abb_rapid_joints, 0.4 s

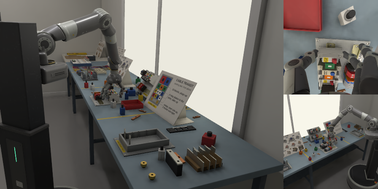R joints 28 65 28 86 -53 46 -129, 661 -87 60, 0 0 -100, -72 69 0, 72, tips 0 -50 176, 30 94 176, 0 46 178, -30 95 176. Torso joints 923. Base. Camera -879 -976 608, 88 38 -29, 40 -92 3
MoveAbsJ [27.5,65.0,27.9,85.7,-53.2,46.2,-129.1], vmax, fine, tool0;
g_MoveTo 72.4;
Set_thumb [0.0,-50.1,176.0];
Set_index [30.3,94.3,176.0];
Set_middle [0.0,45.6,177.7];
Set_ring [-30.3,94.7,176.0];
Set_torso [922.6];
Set_base [0.0,0.0,0.0];

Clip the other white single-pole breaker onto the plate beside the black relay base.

MoveAbsJ [27.0,66.9,27.3,84.3,-53.5,45.5,-128.9], vmax, fine, tool0;
g_MoveTo 57.6;
Set_thumb [0.0,-10.1,165.0];
Set_index [30.3,94.6,175.8];
Set_middle [0.0,-12.4,154.7];
Set_ring [-30.3,94.8,176.0];
